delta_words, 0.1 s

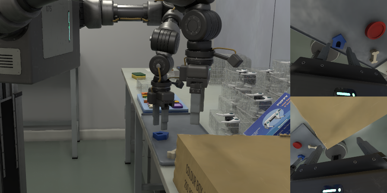R 130 248 926, 0 100 0, -22 0 -98, 110. L 58 395 1315, 0 100 0, 42 0 -91, 51. Camera 452, 0 22 98, 100 -2 0

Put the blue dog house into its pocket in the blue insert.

R right 0 tipaway 0 L down 12 cw 1
